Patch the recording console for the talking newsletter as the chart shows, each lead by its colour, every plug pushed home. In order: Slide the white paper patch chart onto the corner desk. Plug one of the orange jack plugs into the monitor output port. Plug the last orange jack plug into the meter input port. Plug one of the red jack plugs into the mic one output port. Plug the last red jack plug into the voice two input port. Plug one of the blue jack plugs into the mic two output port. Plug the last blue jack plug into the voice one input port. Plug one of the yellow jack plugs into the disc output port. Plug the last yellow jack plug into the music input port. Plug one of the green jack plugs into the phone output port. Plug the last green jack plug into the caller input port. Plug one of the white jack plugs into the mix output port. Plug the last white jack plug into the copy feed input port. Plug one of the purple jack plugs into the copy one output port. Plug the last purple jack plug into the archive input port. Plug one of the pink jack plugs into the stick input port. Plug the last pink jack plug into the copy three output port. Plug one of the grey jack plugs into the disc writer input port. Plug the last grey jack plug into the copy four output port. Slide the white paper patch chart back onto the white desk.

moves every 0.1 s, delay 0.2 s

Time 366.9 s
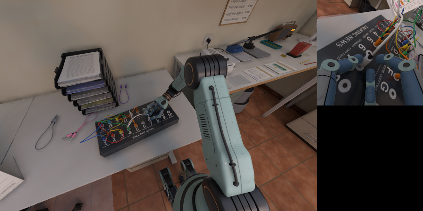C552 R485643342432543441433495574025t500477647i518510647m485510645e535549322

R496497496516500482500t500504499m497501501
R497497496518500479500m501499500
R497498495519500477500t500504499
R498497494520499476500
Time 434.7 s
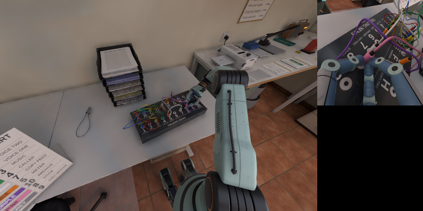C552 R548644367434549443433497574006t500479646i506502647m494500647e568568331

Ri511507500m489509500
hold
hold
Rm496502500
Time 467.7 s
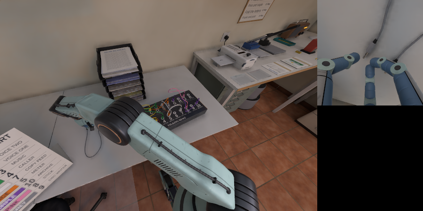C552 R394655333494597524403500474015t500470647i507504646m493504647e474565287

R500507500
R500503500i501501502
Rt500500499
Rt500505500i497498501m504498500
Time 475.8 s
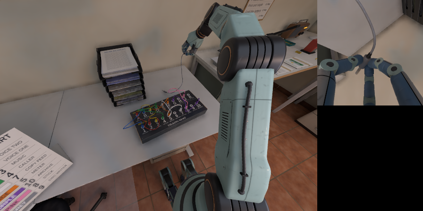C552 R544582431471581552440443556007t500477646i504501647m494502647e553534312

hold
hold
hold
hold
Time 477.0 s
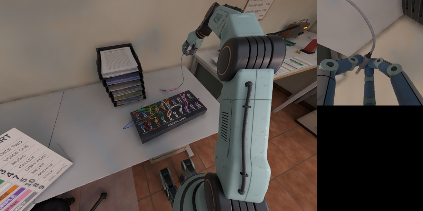C552 R544582431471581552440443556007t500477646i504501646m494502647e553534312

R521516442474498513500t500513495i482491487m521490486
R520514438473498515500t500514494i480490485m523489484
R519515437472498516500t500516493i478489484m524488482
R518519436470498518500
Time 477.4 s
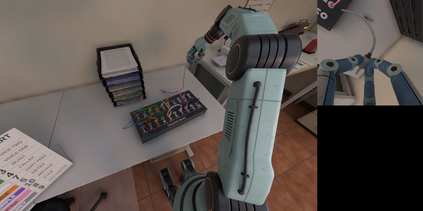C552 R551589407455587520448456573006t500477646i504501646m494501647e559532309

R516526436468499520500m525488482
R513534442469499521500
R507548458471498520500
R501560477475497517500
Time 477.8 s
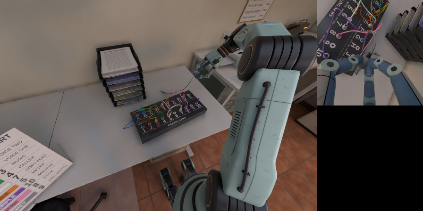C552 R557600379431571484457477587006t500477646i504501646m494501647e567535310

R498565489480497513500
R497562494485498509500t500511495i484492489m519492487
R497552496489499505500
R498540497493499503500
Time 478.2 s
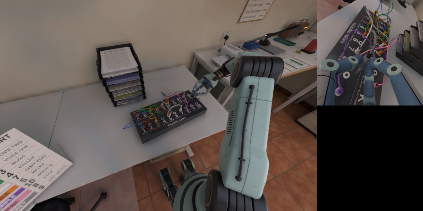C552 R557626371420548464456496590006t500477646i504501646m494501647e575555324

R500522498
R500506500499500500500
R500500500
hold
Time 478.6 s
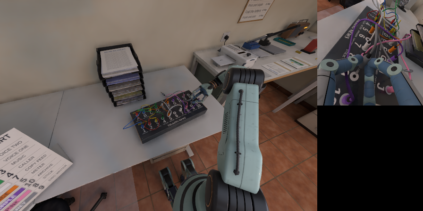C552 R556637370419543460456501590006t500477646i504501646m494501648e576564328

hold
hold
R502502501t500512495i482491488m520491487
R504505503499500499500t500513495m521491486
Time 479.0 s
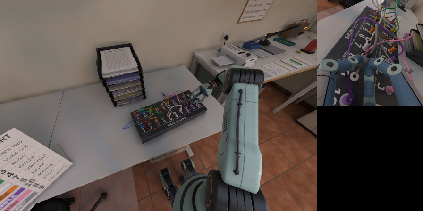C552 R556637370419543460456501590006t500477646i504501646m494501648e576564328

R503505502
R501504501
R500505500m521490486
R500507500
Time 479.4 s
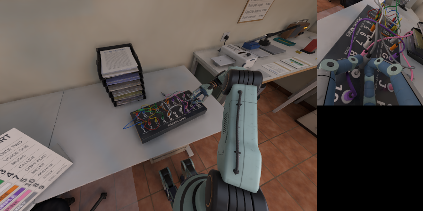C552 R557639371419543459456502590006t500477646i504501646m494501648e577567328

R502506501
R504503502
R505501502
R505501502i481491487
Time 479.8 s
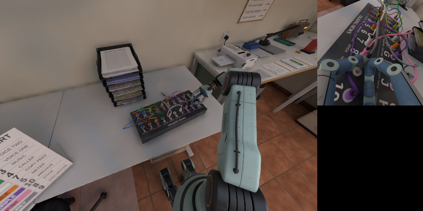C552 R558641371419543459456502590006t500477646i504501647m494501648e578569329

R503502502
R501503501
R500504500
R500505500t500514494i480490486m522490485
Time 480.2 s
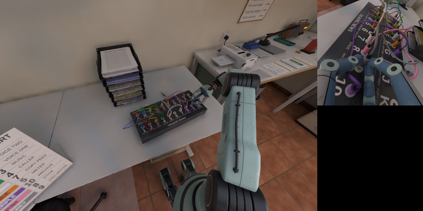C552 R559642372419543459456502590006t500478646i504501647m494501647e579570329

Rt500516493i478489484m524489483
Rt500518491i475488481m526488480
Ri474487480m527487479
Rt500518491
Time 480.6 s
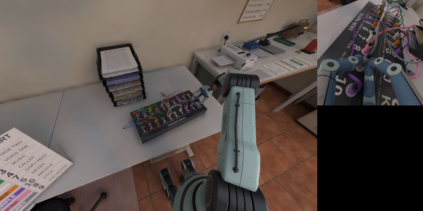C552 R559643372419543459456502590006t500478646i505501647m495501647e579571329

Ri475487481m526487480
Rt500514494i483492487m518492486
Rt500507498i500502496m501502495
Rt500502501i512508500m489509499
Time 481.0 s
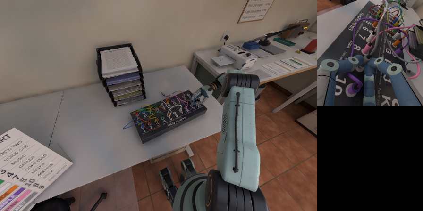C552 R559643372419543459456502590005t500478646i505501647m495501647e579571329

Rt500501501i513508501m488509500
Ri512506502
hold
Rt500502500
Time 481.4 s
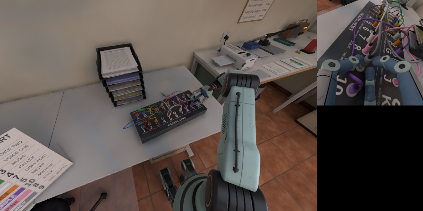C552 R559643372419543459456502590023t500478647i516509647m484509646e579571329

R499500500501501499500
R498499500504501494500
R497498499507500487500t500503499
R496497498509500481500
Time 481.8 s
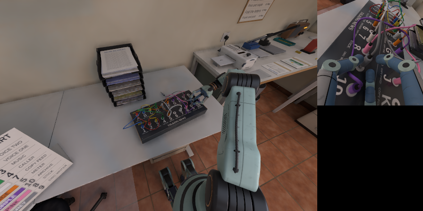C552 R559643372421547461456501590026t500478647i518510647m483510647e578568328

R496497498511500478500i499500500
R496497497513500475500t500503499
R496496495514500473500
R496494494514499472500t500503499
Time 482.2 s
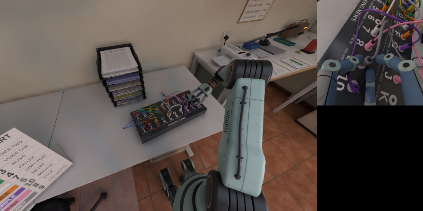C552 R559642371440575471457501590026t500479647i518510647m482511647e569549321

R496493494514499472500
R497493495513500474500t500500499
R498493495512500476500t500499500
R499493495510500479500t500498501
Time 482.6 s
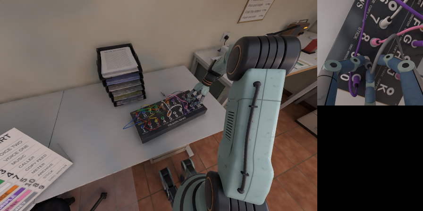C552 R558640370475596488457500590024t500481646i517510647m482511647e556530308

R499493496508500483500
R499496498505500490500
hold
hold
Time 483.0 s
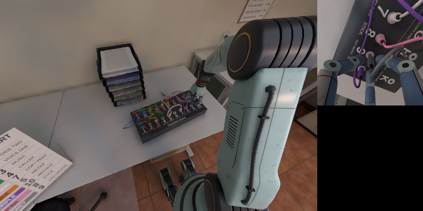C552 R558638368499600501457499590025t500479647i517510647m482511647e549523299

hold
R499498500499500500500t500506500i495497500m504497500
R498496500
R499496500499500499500t500506500i495497500m505497500
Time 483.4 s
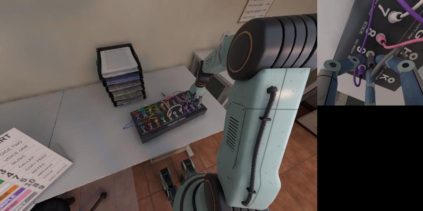C552 R558638368500600500457500590024t500480647i517510647m483510647e549523299

Rt500506500i495497500m505497500
R500500500t500506500i495497500m505497500
Rt500506500i495497500m505497500
R501501501t500506499i495497499m505497499
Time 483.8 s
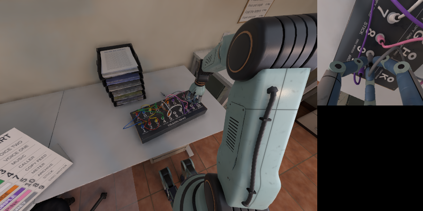C552 R558637368500600500457501590009t500489647i511506647m488507647e548522298

R502502501t500506499i495497499m501500499
R502505501t500505497i494496496m506497496
R501509500t500510494i486492491m514492491
R500510500t500517489i478487484m523487485
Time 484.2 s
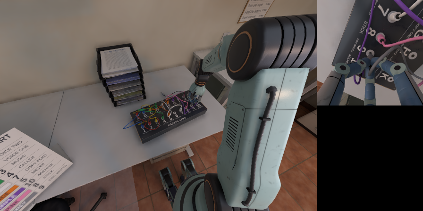C552 R559637369500600500457501590003t500493647i508505647m490506647e549523299

R500512500t500513493i484491490m517491491
R501514500i484491490m517491491
R501515500t500514493i483490489m518490490
R500513500t500515492i482490488m518490489
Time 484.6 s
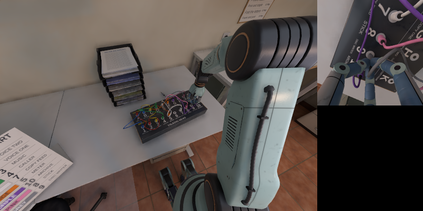C552 R559640369500600500457500590001t500493646i507504646m491505646e549524301

R500511500t500516491i480489487m519489487
hold
Rt500517490i478489485m521489486
Rt500518489i478488484m522488485
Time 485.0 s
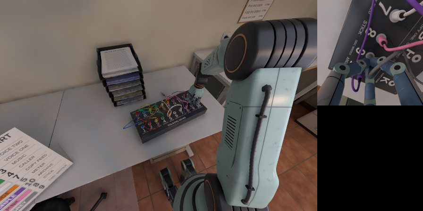C552 R558641369500600500457500590001t500493647i508503646m491504646e549524301

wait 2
Rt500511493i485492490m515492490
R501510500t500498498i498500497m502499497
R501509500t500489500i508506500m493505500
R501504500t500488501i510507501m491506501
R501488499t500488502i511508503m490507503
R500468500t500495501
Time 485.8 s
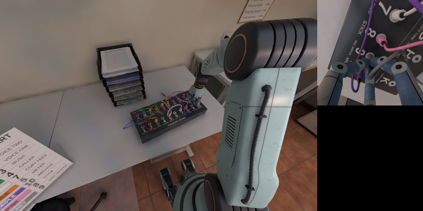C552 R559642369500600500457500590008t500487645i510504644m490505644e549525301

R499450500t500499500i502502501m498501501
R500439500t500501500i499500500m501500500
R499433501500496501500
R495436504501491501500
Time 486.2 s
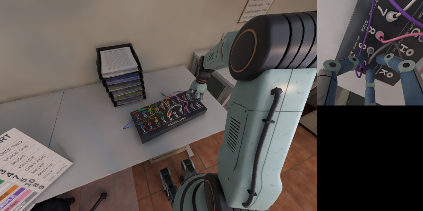C552 R559625369500600500457500590026t500479647i518511647m482511647e548518292

R480452516503481500500i499499500
R464473530504471500500
R456492536504466501500
R458503536504466501500
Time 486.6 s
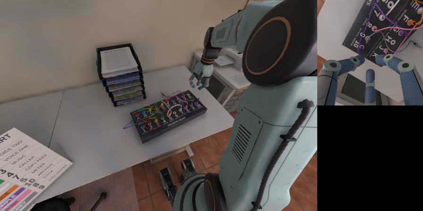C552 R553602374500600503439497579024t500480647i517510647m483510647e546517289

R460508534505466500500
R460511532506465500500
R462513531506465500500
R463515531507465500500
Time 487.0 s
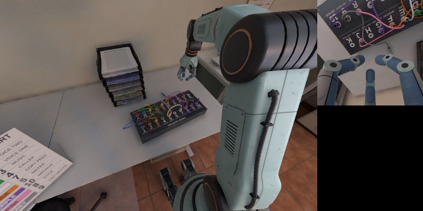C552 R534603389497600509408494538024t500480647i517510647m483510647e542524299

R463519532507466499500
R462524531507466499500
R467536527508466499500
R475548522508468499500
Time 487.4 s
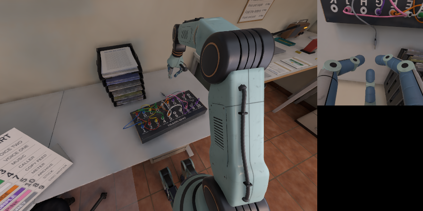C552 R518610403493599514401495486024t500480647i517510647m483510647e536534310

R485558513506476499500
R495563504504486499500
R500556500503494500500
R501543500
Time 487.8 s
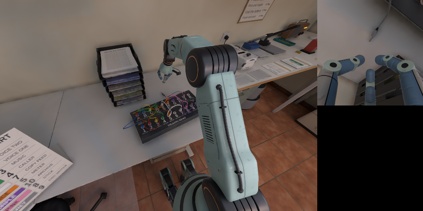C552 R509631411488597519415500447024t500480647i517510647m483510647e533544318

R501524500
R500508499
R500501499
R500500500
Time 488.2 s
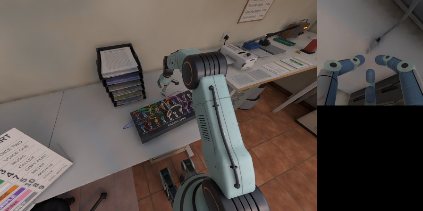C552 R509646410487597520417501445024t500480647i517510647m483510647e533547321

hold
hold
Rt500490500i490494500m509494500
hold
Rm509494500
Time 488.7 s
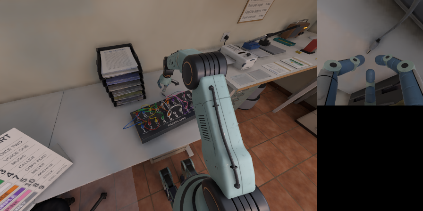C552 R509646411487597520417501445023t500478647i515509647m484510647e533547321

hold
hold
hold
hold
